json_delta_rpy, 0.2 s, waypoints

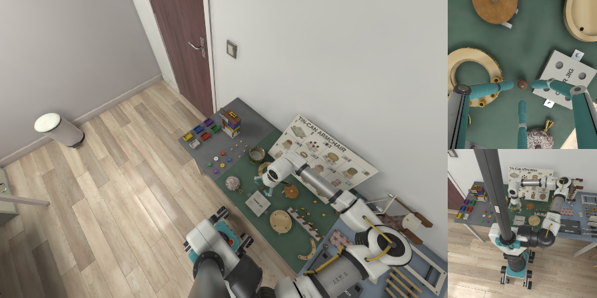R 429 52 857, 0 1 -100, -99 10 0, 37, tips 0 -25 200, 21 13 200, -22 12 200. Base. Camera 114 42 1773, 30 33 -89, 74 -68 0

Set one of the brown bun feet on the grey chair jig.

{"arm": {"position": {"x": -0.6, "y": 0.4, "z": -8.9}, "thumb": {"thumb_x": 0.0, "thumb_y": 0.8, "thumb_z": 0.1}, "index": {"index_x": 0.1, "index_y": 0.3, "index_z": 0.1}, "middle": {"middle_x": 0.4, "middle_y": 0.4, "middle_z": 0.1}}, "base": {"forward": 0.0, "left": 0.2, "turn_left": 0.0}}
